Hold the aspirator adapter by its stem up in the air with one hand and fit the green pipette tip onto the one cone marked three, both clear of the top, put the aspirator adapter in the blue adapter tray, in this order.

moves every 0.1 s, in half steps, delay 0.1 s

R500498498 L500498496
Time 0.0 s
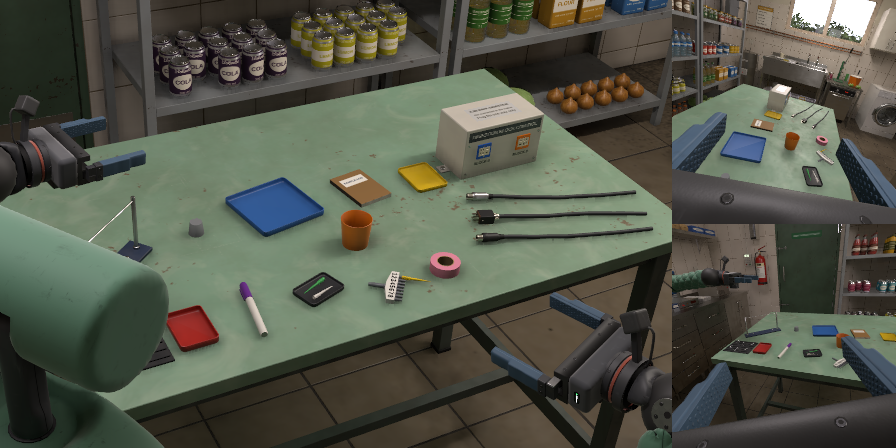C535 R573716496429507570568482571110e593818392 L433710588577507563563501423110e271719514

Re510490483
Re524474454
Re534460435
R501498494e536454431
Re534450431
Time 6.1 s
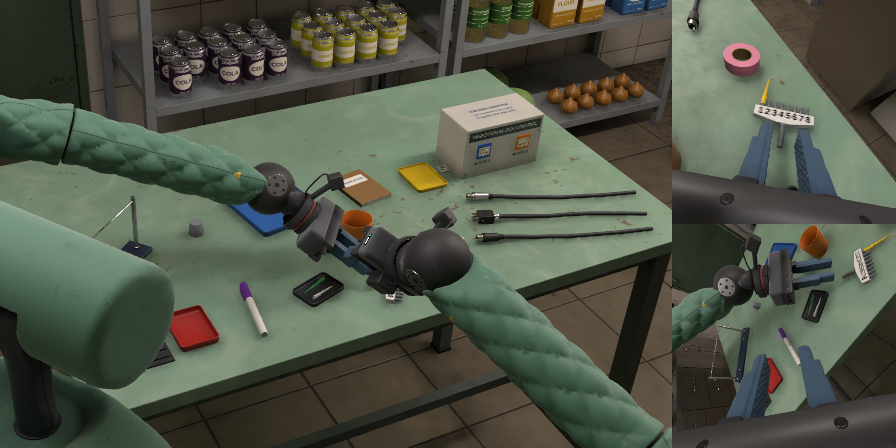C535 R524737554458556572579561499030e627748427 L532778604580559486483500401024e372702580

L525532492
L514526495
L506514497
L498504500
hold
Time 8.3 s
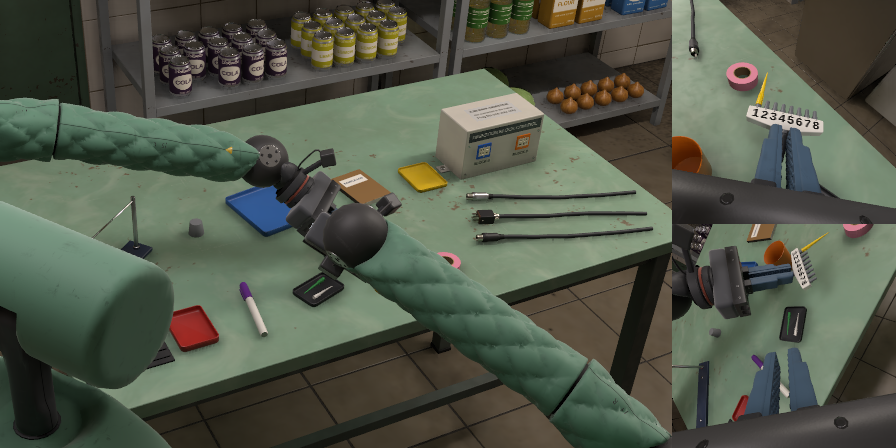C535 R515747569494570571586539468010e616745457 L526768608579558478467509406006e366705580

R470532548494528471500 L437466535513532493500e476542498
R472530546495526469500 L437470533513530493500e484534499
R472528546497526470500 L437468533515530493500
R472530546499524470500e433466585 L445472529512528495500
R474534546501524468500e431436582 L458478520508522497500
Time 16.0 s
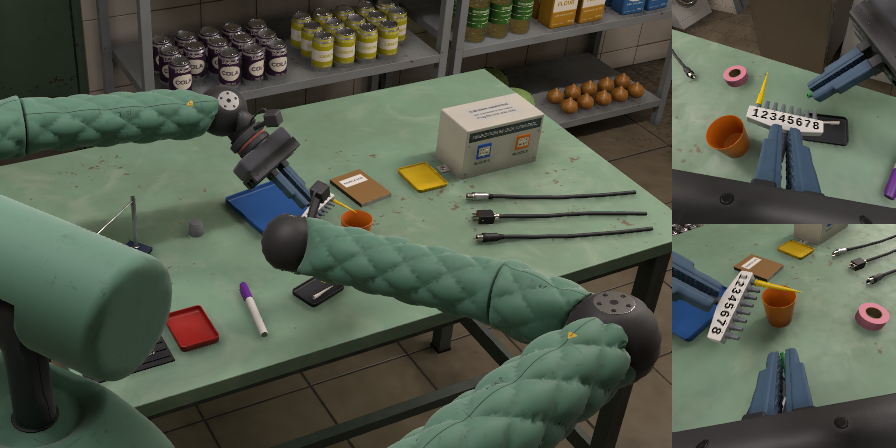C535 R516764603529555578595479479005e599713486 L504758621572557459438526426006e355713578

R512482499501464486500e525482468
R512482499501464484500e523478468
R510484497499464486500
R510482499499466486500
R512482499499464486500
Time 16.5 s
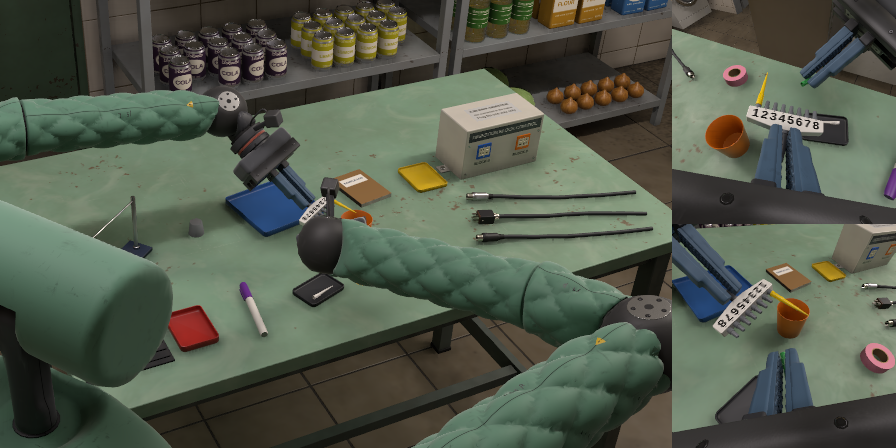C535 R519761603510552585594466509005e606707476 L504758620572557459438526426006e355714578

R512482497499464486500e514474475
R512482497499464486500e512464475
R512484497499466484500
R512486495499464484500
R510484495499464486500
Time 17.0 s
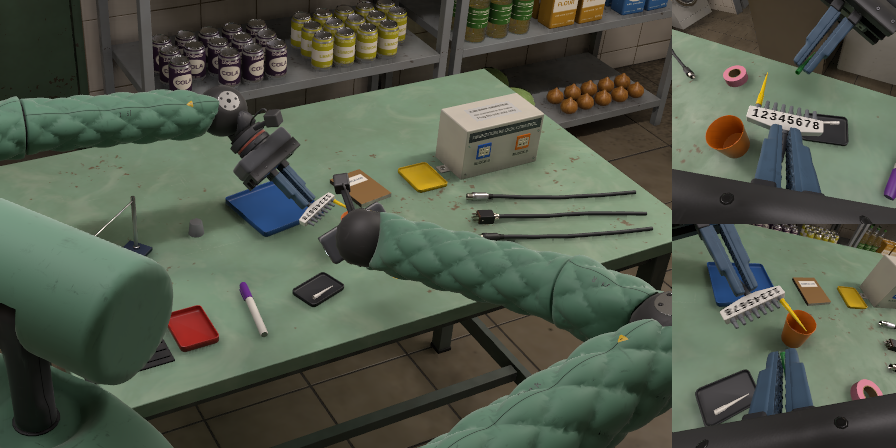C535 R522757603491553585580454538005e611698468 L504758620572557459438526426006e355713578

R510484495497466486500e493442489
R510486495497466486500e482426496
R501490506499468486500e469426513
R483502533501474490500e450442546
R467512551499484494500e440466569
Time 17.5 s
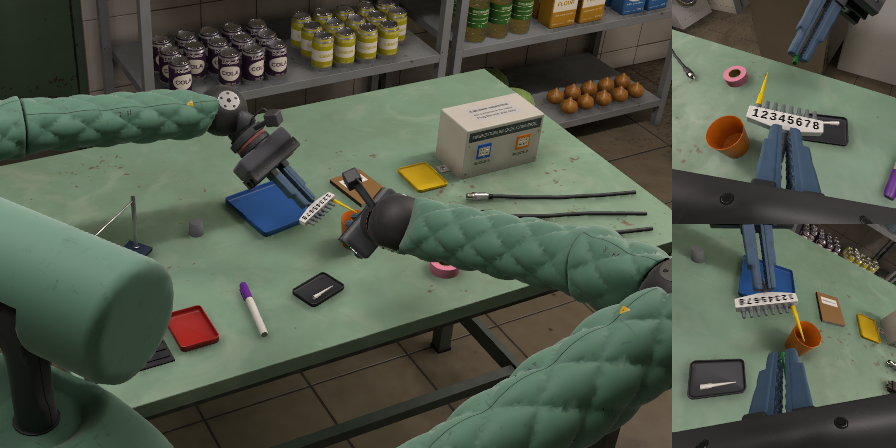C535 R523755604472556578558445560005e609682464 L504758620572557460438526426006e355713578

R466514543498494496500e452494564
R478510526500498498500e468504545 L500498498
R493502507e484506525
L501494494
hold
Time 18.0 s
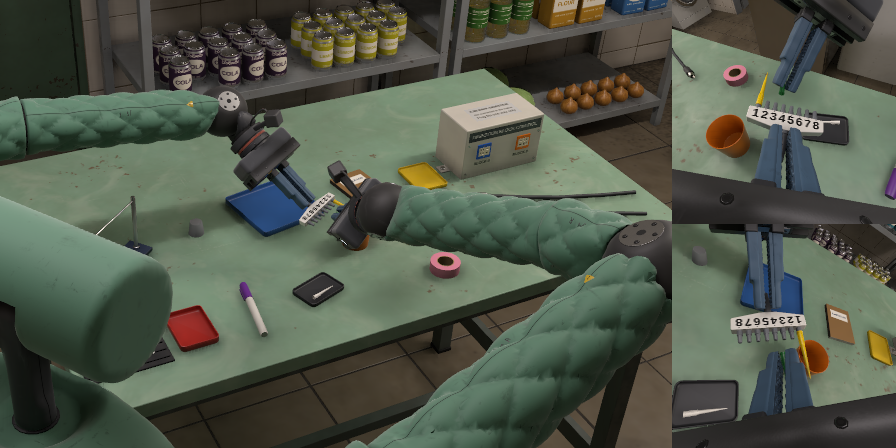C535 R518757613470557577554444563005e601678473 L504758621572557459438526426006e355713578

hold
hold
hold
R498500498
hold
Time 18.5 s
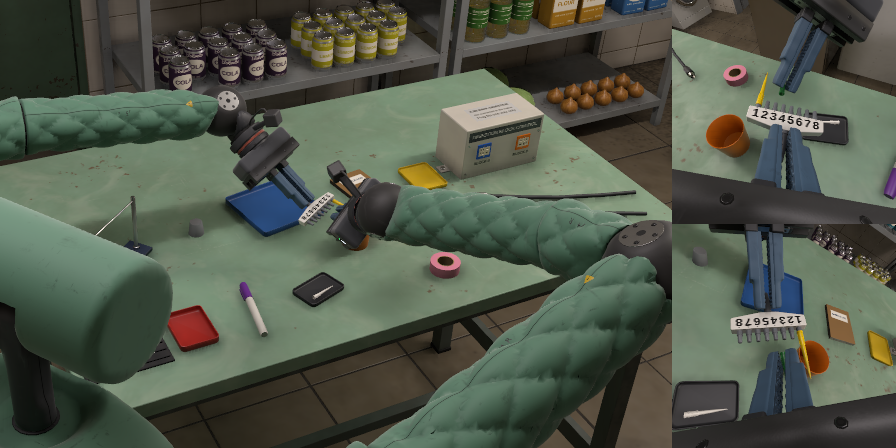C535 R517757613470557577554444563005e601678474 L504758621572557459438526426006e355713578

hold
hold
hold
R502498498494502501500e478484518
R504496500488506501500e466464523
R502494502486506501500e462462527
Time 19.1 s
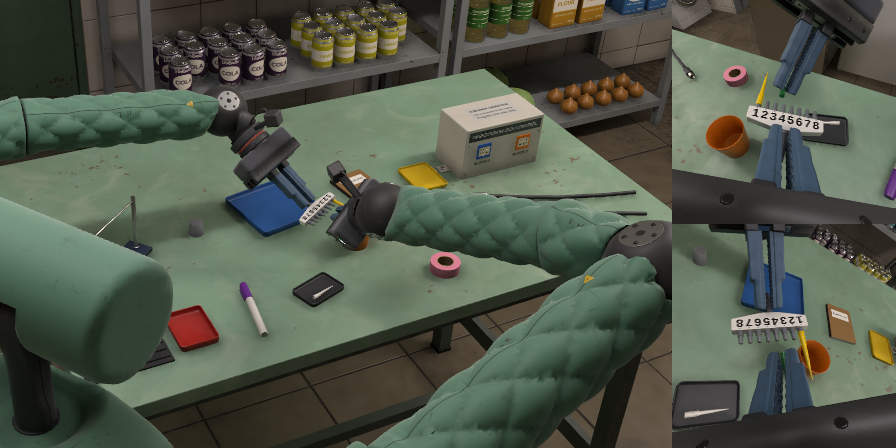C535 R517758613470558576555445563005e600677474 L504758620572557459438526426006e355713578

R498492504488506499500
R494496503492504499500
R492496503
hold
hold
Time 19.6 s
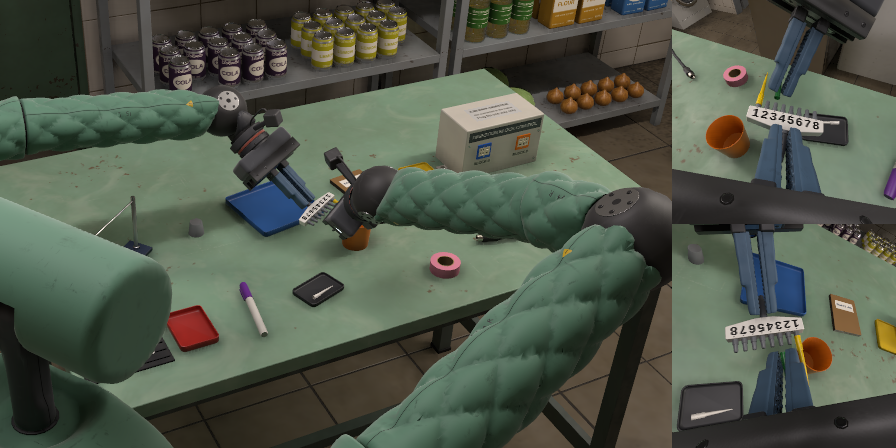C535 R516757615473564572557451566005e594670477 L504758620572557459438526426006e355713578

hold
hold
hold
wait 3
R498496496
hold
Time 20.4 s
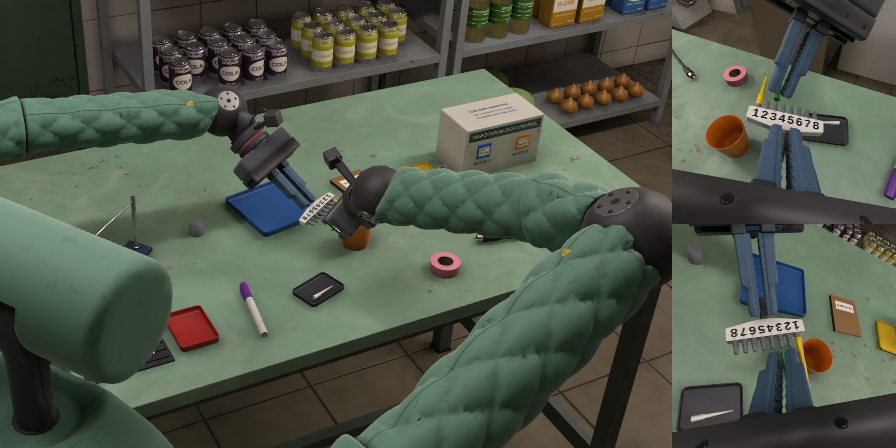C535 R516757615473564572557451566005e594670477 L504758620572557459438526426006e355713578

hold
hold
R500498496498502498500
R498498498496504496500
R496498500496502496500
R496498500
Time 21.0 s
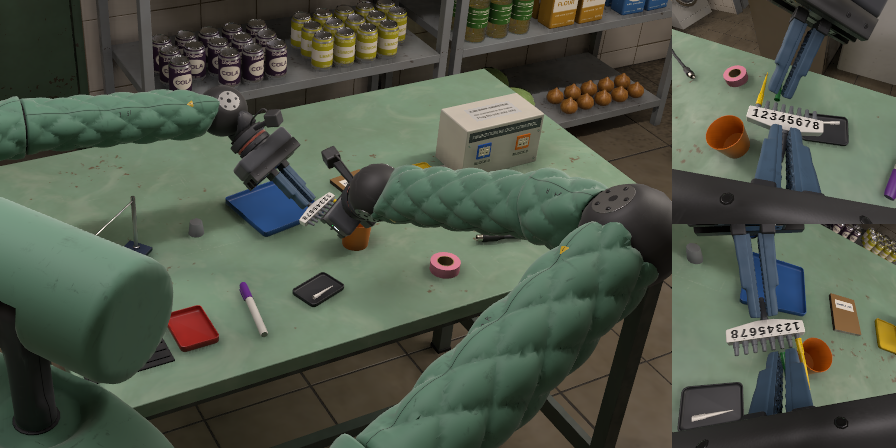C535 R516757615475565571557451566005e593669478 L504758620572557459438526426006e355713578

R498496500
R498496500
R496498500
R494498501
R492498501
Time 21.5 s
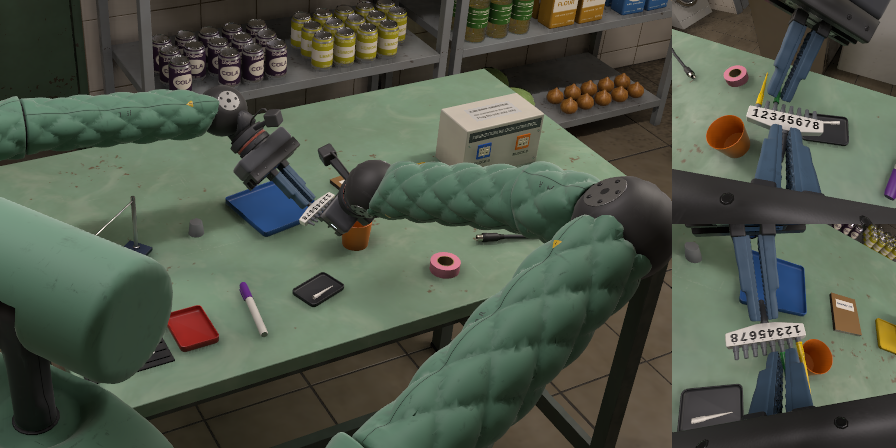C535 R515757616475566571557451566005e591668479 L504758621572557460438526426006e355713578

R490498503
R490498503
R488498505
R488498505
R488498505
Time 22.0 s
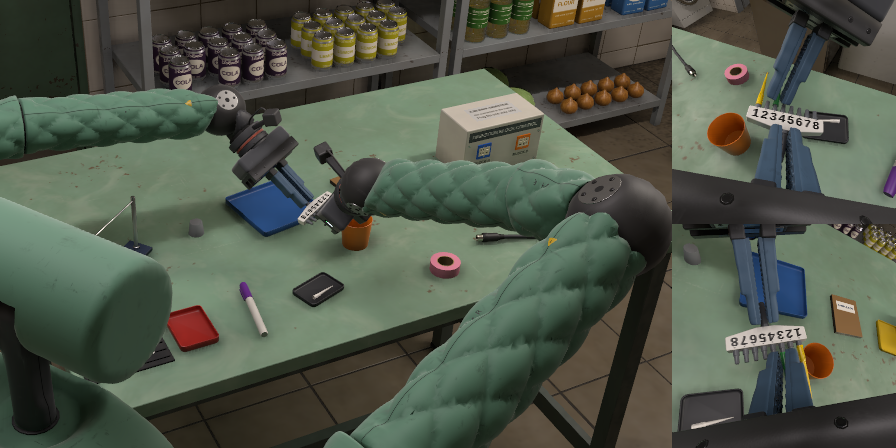C535 R514757617476567571557451566005e590668481 L503758621572557460438526426006e355713578

R490498503
R490498503
R492498501502500502500
hold
R496498498
R498498496
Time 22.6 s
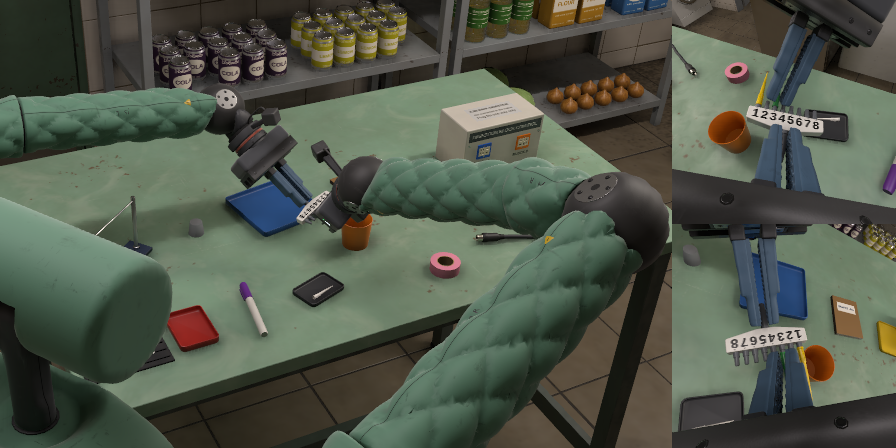C535 R513757618476567570557451566005e589668481 L503758622571558460438526426006e355713578

R503498492
R505498492
R505498492
R503498492
hold
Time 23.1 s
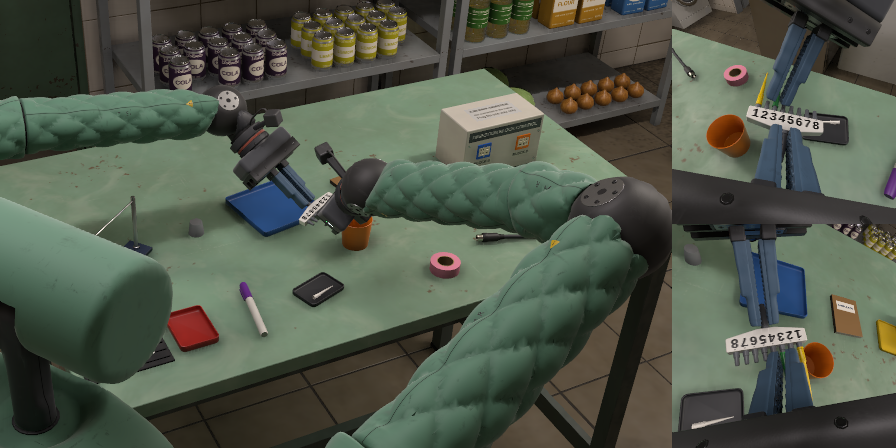C535 R514757617476566571557451566005e591669480 L504758621572557460438526426006e355713578

L500496498
R500498496
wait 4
R503498494
hold
hold
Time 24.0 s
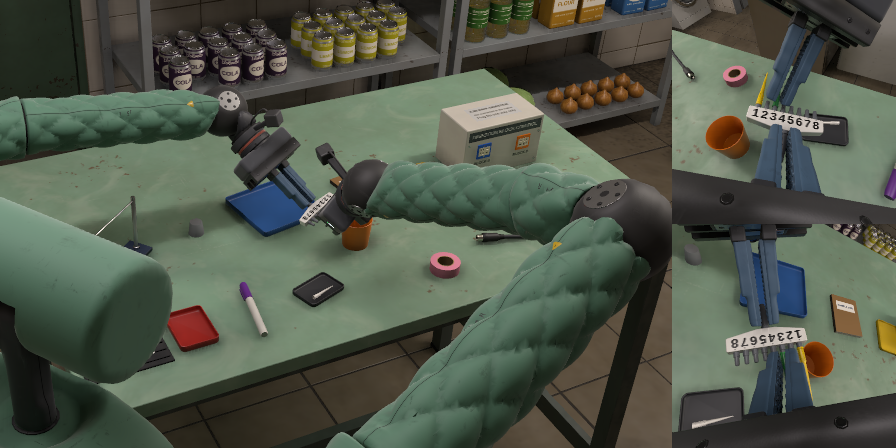C535 R514757617475566571557451566005e591669480 L504758620572557459437526427006e355713578

hold
R500496496502498504500
R500496496503494510500
R500496496507492515500e522544500
R501496494511490517500e537568495
R501496492512488519500e535568493
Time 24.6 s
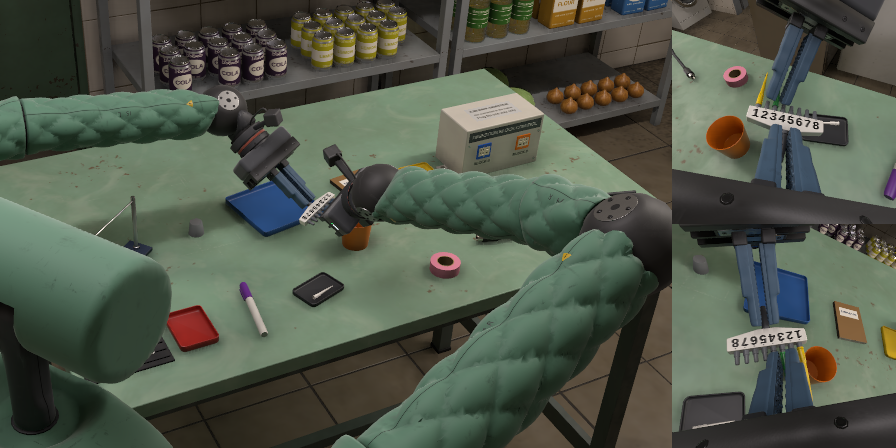C535 R514757617467562572558453567005e595673478 L504758620572557459438526426006e355713578

R499496492512488521500e531564493
R497496492512488519500e529570494
R495496492513490517500e529578494
R497496492e516556499
R499496494500500500500e503532506
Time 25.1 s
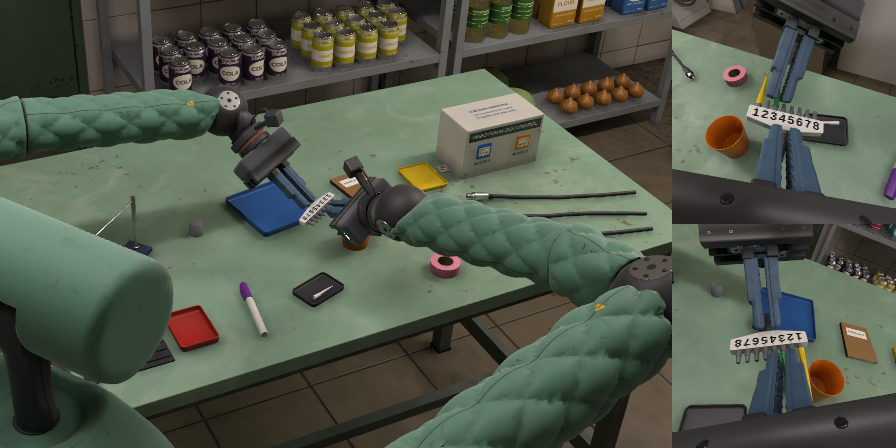C535 R514757616451547573559456568005e605690474 L504758620571557459437526427006e355713578

hold
hold
hold
hold
R497496492507496509500e510552503
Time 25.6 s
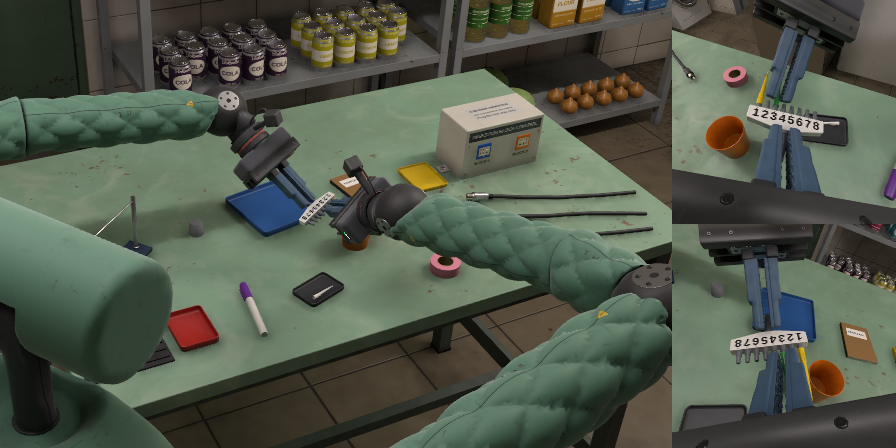C535 R514757616452549573558456568005e606693473 L504758620572556459438526426006e355713578

R497496492513490515500e525600492
R501496492516488519500
R503494494515490515500
R501494494506498504500
R497494494495506494500e484464519
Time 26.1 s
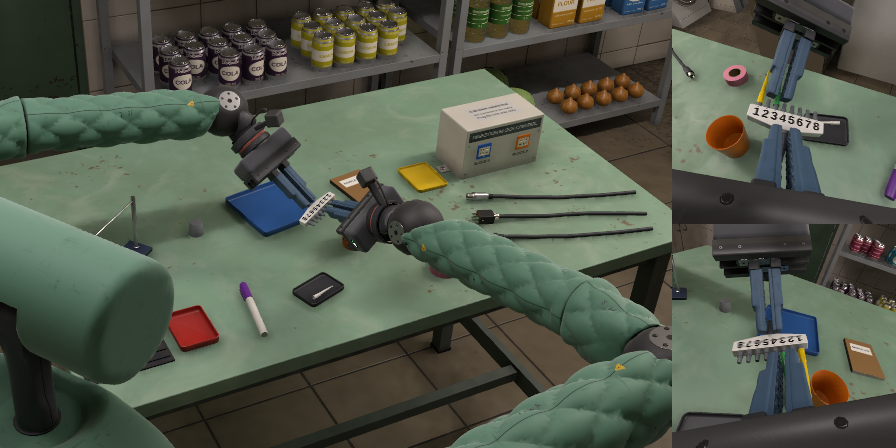C535 R515757616441535573558456568005e611712470 L504758620571557460438526426006e355713578

R492492495489510485500e476430526
R494496496487510483500e478462524
R498500496
R502502496496502498500
hold
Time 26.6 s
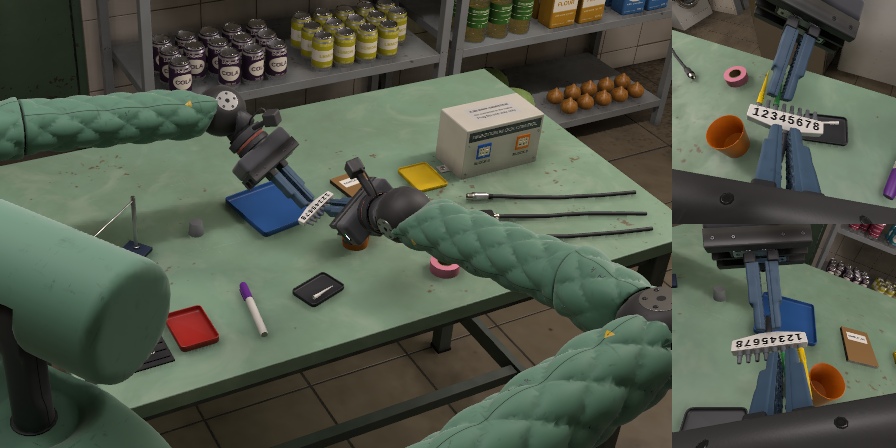C535 R514756616450546573558456568005e608700472 L504758620572557460438526426006e355713578

hold
R494496496496504496500
R494496497495506492500
R494496499497504494500
R494498499498502498500
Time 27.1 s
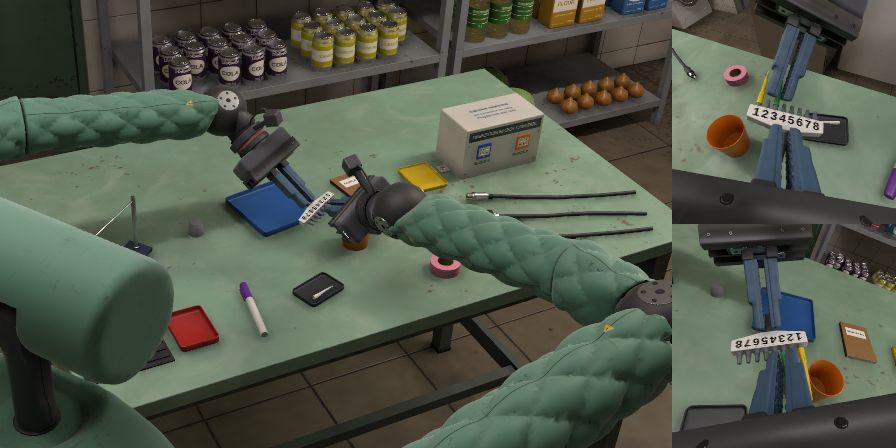C535 R514756616453550573559455568005e607698473 L504758621572557460438526426006e355713578

R494498501
R492498503
R490498503
R488496503
R488496503
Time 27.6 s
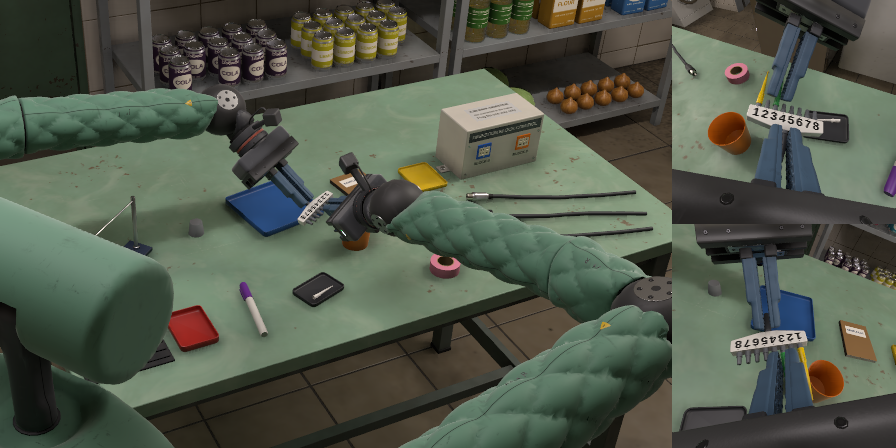C535 R514756617454551573559456568005e607698474 L503758621572557460438526426006e355713578

hold
R490498503
hold
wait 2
R488498503
hold
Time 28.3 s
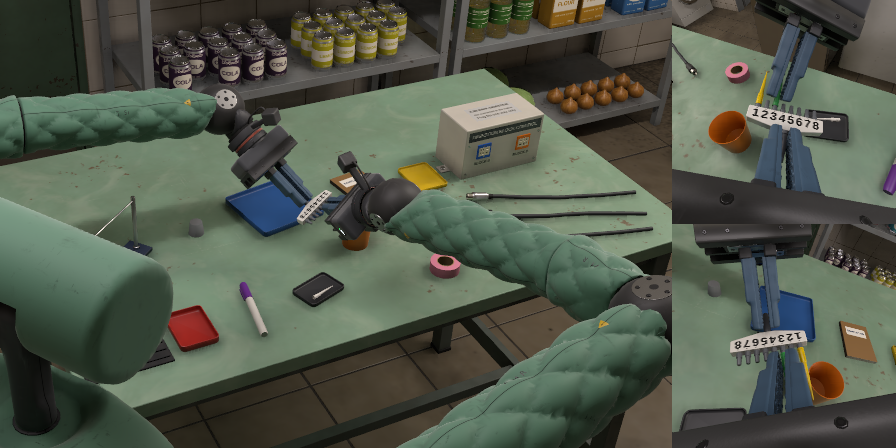C535 R513756618455551573559456568005e606698474 L503758622572558461438526426006e355713578

R486498505
R483498507
hold
hold
R486498505
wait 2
R490498499
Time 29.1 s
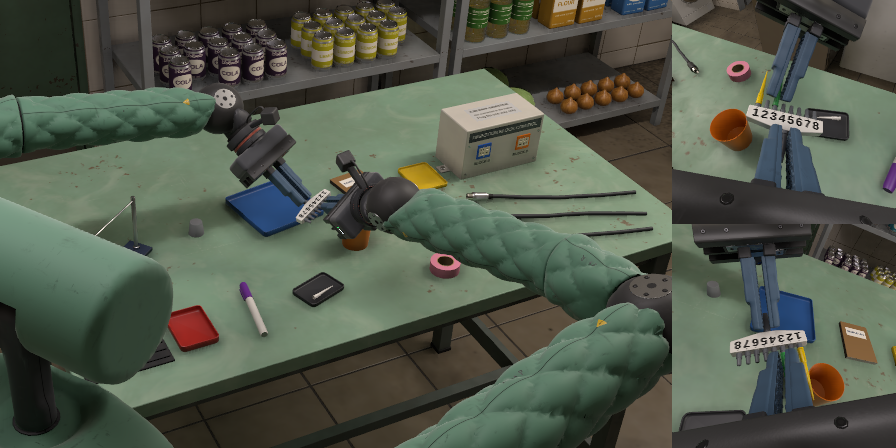C535 R513756618455551573559456568005e606698475 L502758622572558461439526425006e354713578

R494498496
R499498492
R503498490
R505498488
R505498488e498502504
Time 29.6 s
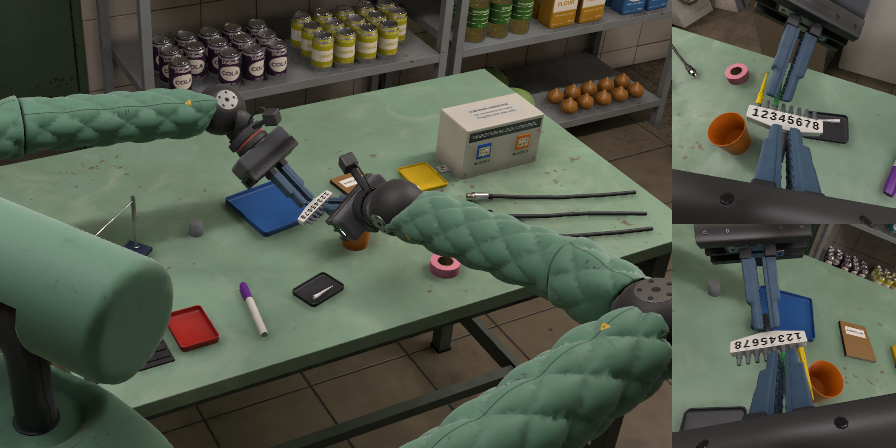C535 R514756617454551573559456568005e607698474 L504758621572557460438526426006e355713578

R507498489
R507496489
R507496489
R505496490
R501498492
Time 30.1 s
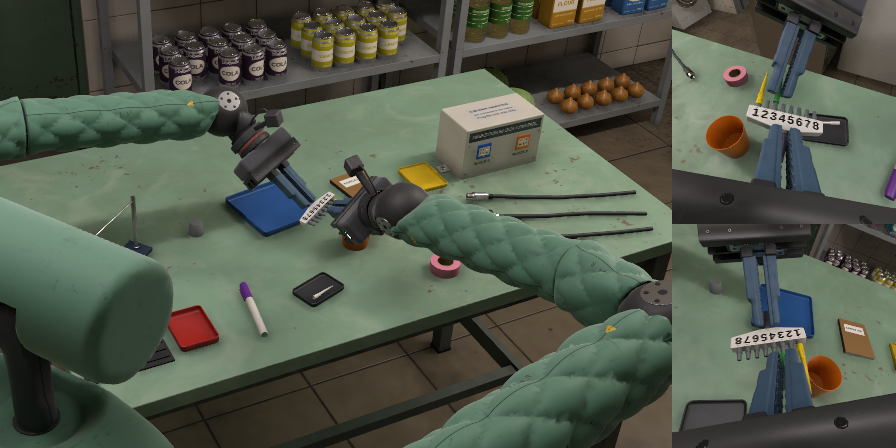C535 R516756615454550573559456568005e608698472 L504758621572557459438526426006e355713578

R501498492
hold
hold
hold
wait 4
R496496498504496498500
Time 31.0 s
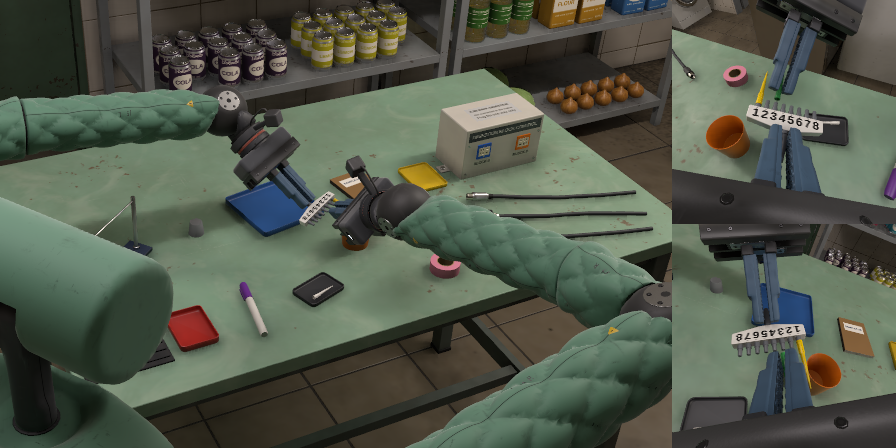C535 R516756615454550573559456568005e609698471 L504758621572557459438526426006e355713578

R496496500508494499500
R496498500
R496500500
R494498499
R492498497
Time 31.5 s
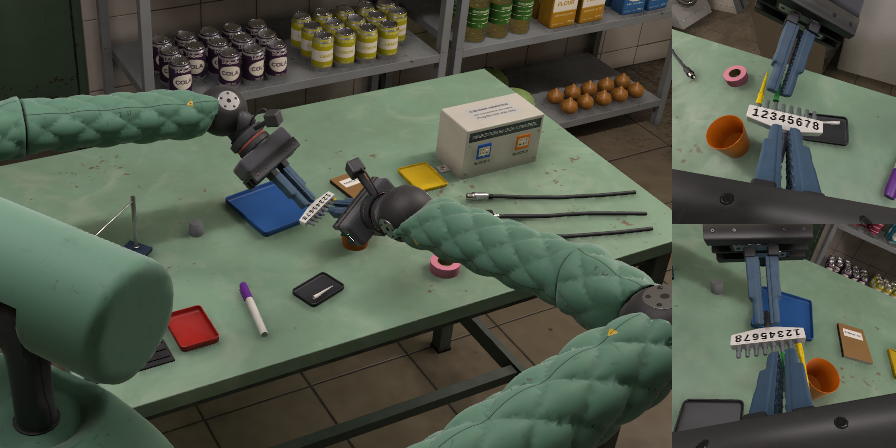C535 R516756616452548573557453568005e608699471 L504758621572557459438526426006e355713578

R492496499
R492496501
R490498501
R490498503
R488498503
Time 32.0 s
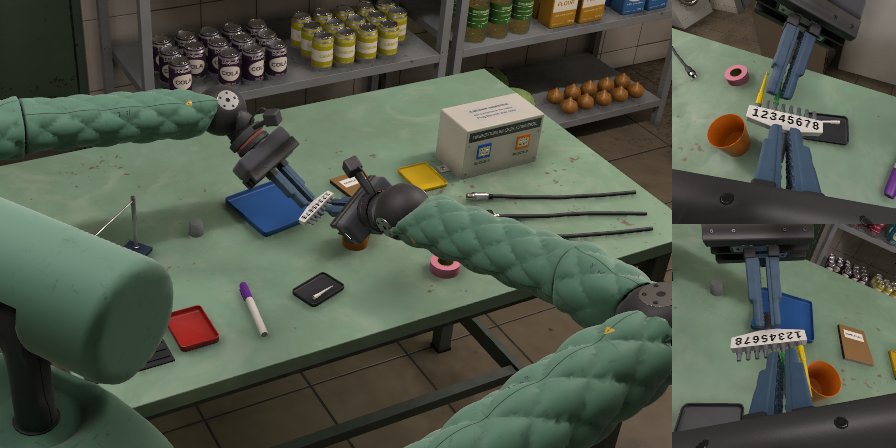C535 R515756617452549573557453568005e608699472 L504758621572557460438526426006e355713578

R486498505502498500500
R486498505
R486498505
R488498503
R488498503
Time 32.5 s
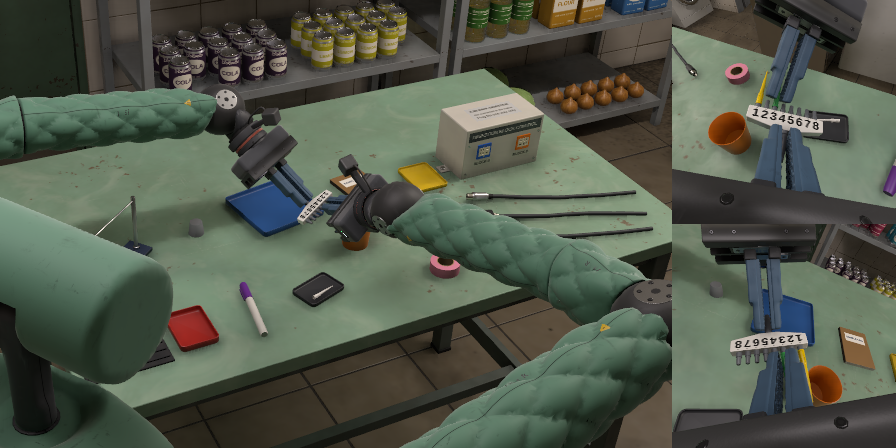C535 R513756618452548573556452568005e607699474 L503758622572557460438526426006e355713578

hold
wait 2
R488498503
R486498505
R483498507
R481498506
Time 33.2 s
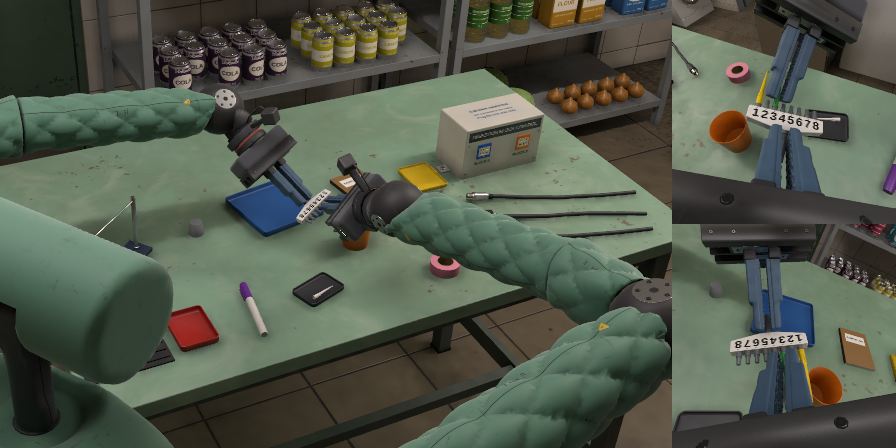C535 R513756618453549573556452568005e606699475 L503758622572557461438526426006e354713578

R481498506
R481498506
hold
hold
R488500501e486510521
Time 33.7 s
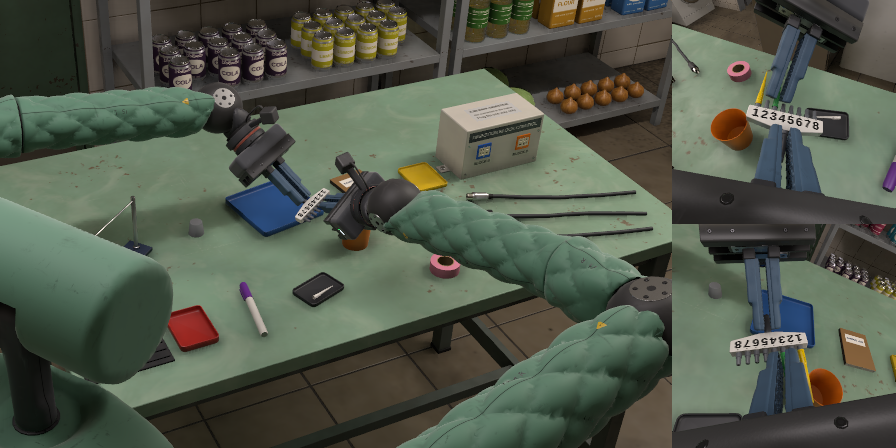C535 R512756619453549573556452568005e606699475 L502758622572558461439526425006e354713578

R492498497e488506517
R497498494
R501498490
R503498490
R505498490
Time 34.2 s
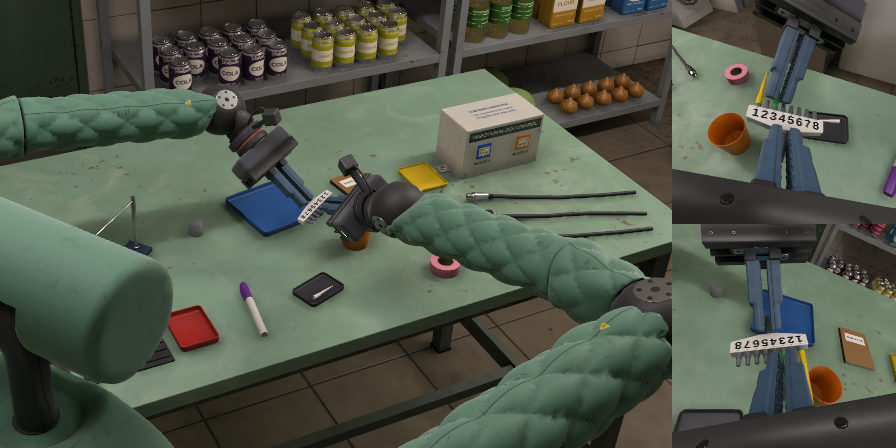C535 R513756618452548573556452568005e607698474 L504758621572557460438526426006e355713578

R503498490
R503498490
R503498492
R503498492
hold
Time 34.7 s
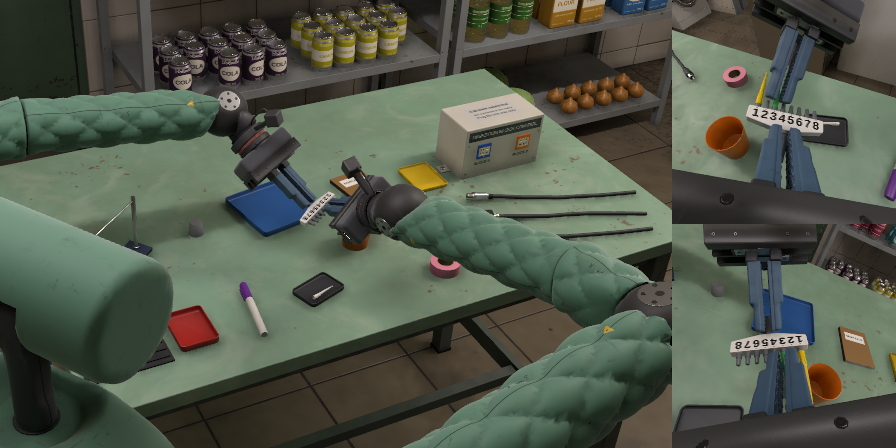C535 R514756617452548573556453568005e608699473 L504758620572557459437526427006e355713578

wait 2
R498496496
R496496498500502500510
R496496496500502500507
hold
R499498494
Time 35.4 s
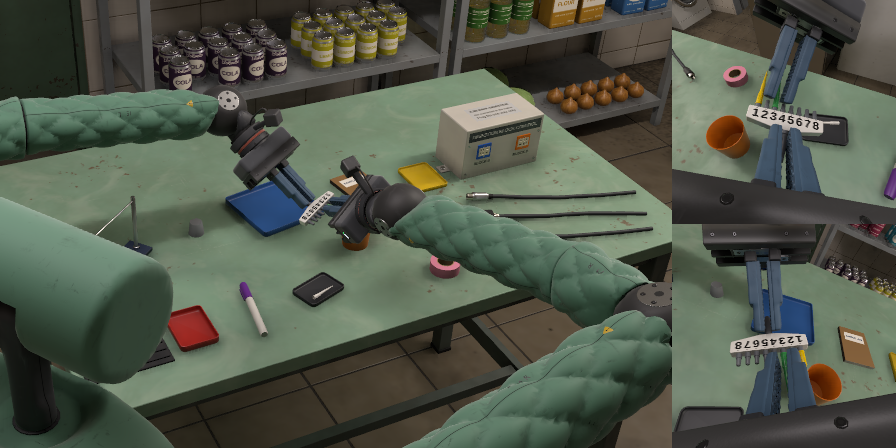C535 R514756617452548574557453568012e607699473 L504758621572557459438526426006e355713578

hold
R503494490
R508488483
R517478469
R524472456e517486471
R531464446
